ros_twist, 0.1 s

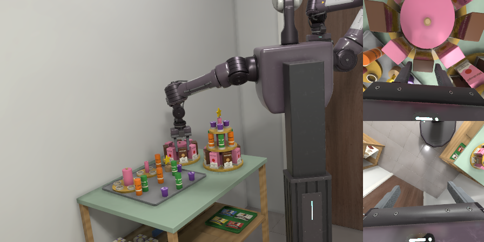R 375 -236 522, 0 0 -100, 0 100 0, 110. L 446 502 96, 0 0 -100, 13 -99 0, 53. Base. Camera -1534 467 730, 97 1 -23, -1 -99 -10

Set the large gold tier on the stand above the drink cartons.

right_twist: {linear: {x: 0.000, y: 0.000, z: 0.000}, angular: {x: 0.00, y: 0.00, z: 0.00}}
right_gripper: {position: 0.110}
left_twist: {linear: {x: -0.049, y: 0.001, z: 0.141}, angular: {x: -0.03, y: 0.03, z: 0.25}}
left_gripper: {position: 0.053}
cmd_vel: {linear: {x: 0.000, y: 0.000}, angular: {z: 0.00}}
